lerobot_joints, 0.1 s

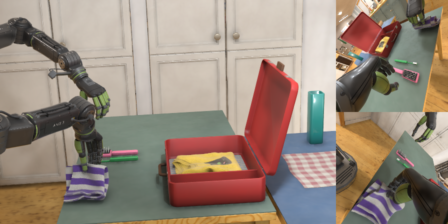R joints 63 37 -76 92 90 -62 -42, 456 -79 79, 0 -7 -100, 0 100 -7, 4, tips 15 32 125, 21 51 126, 1 50 126, -13 48 122, -27 49 109. L joints 104 71 -122 115 78 -30 6, 456 256 145, 8 -1 -100, -75 66 -6, 30, tips 15 -24 124, 21 -69 125, 4 -70 125, -12 -70 122, -28 -72 109. Torso joints 418. Base. Camera 677 -1596 672, 2 96 -28, 100 -4 -5
{"right_j1.pos": 62.8, "right_j2.pos": 36.7, "right_j3.pos": -75.7, "right_j4.pos": 92.4, "right_j5.pos": 89.8, "right_j6.pos": -62.5, "right_j7.pos": -42.5, "right_grip.pos": 4, "right_thumb_x.pos": 14.8, "right_thumb_y.pos": 31.7, "right_thumb_z.pos": 124.8, "right_index_x.pos": 21.0, "right_index_y.pos": 50.8, "right_index_z.pos": 125.8, "right_middle_x.pos": 1.4, "right_middle_y.pos": 50.3, "right_middle_z.pos": 125.9, "right_ring_x.pos": -13.1, "right_ring_y.pos": 48.1, "right_ring_z.pos": 122.2, "right_little_x.pos": -27.3, "right_little_y.pos": 48.5, "right_little_z.pos": 109.5, "left_j1.pos": 103.8, "left_j2.pos": 71.0, "left_j3.pos": -122.5, "left_j4.pos": 115.3, "left_j5.pos": 78.4, "left_j6.pos": -30.2, "left_j7.pos": 6.3, "left_grip.pos": 31, "left_thumb_x.pos": 15.1, "left_thumb_y.pos": -24.2, "left_thumb_z.pos": 124.2, "left_index_x.pos": 20.9, "left_index_y.pos": -69.2, "left_index_z.pos": 125.3, "left_middle_x.pos": 3.8, "left_middle_y.pos": -69.6, "left_middle_z.pos": 125.2, "left_ring_x.pos": -12.4, "left_ring_y.pos": -69.9, "left_ring_z.pos": 121.6, "left_little_x.pos": -27.8, "left_little_y.pos": -71.7, "left_little_z.pos": 109.3, "t1.pos": 417.6, "forward.pos": 0.0, "left.pos": 0.0, "turn_left.pos": 0.0}

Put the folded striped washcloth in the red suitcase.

{"right_j1.pos": 62.9, "right_j2.pos": 38.0, "right_j3.pos": -74.4, "right_j4.pos": 93.2, "right_j5.pos": 91.8, "right_j6.pos": -63.0, "right_j7.pos": -43.4, "right_grip.pos": 0, "right_thumb_x.pos": 19.9, "right_thumb_y.pos": 73.3, "right_thumb_z.pos": 104.6, "right_index_x.pos": 18.5, "right_index_y.pos": 26.5, "right_index_z.pos": 113.3, "right_middle_x.pos": 5.3, "right_middle_y.pos": 38.4, "right_middle_z.pos": 119.6, "right_ring_x.pos": -12.8, "right_ring_y.pos": 48.0, "right_ring_z.pos": 121.8, "right_little_x.pos": -27.2, "right_little_y.pos": 49.0, "right_little_z.pos": 109.4, "left_j1.pos": 103.8, "left_j2.pos": 70.9, "left_j3.pos": -122.5, "left_j4.pos": 115.3, "left_j5.pos": 78.4, "left_j6.pos": -30.2, "left_j7.pos": 6.3, "left_grip.pos": 32, "left_thumb_x.pos": 15.1, "left_thumb_y.pos": -24.3, "left_thumb_z.pos": 124.2, "left_index_x.pos": 20.8, "left_index_y.pos": -69.9, "left_index_z.pos": 125.4, "left_middle_x.pos": 3.8, "left_middle_y.pos": -69.9, "left_middle_z.pos": 125.7, "left_ring_x.pos": -12.0, "left_ring_y.pos": -69.5, "left_ring_z.pos": 121.2, "left_little_x.pos": -27.0, "left_little_y.pos": -72.1, "left_little_z.pos": 108.9, "t1.pos": 417.6, "forward.pos": -0.1, "left.pos": 0.0, "turn_left.pos": 0.0}
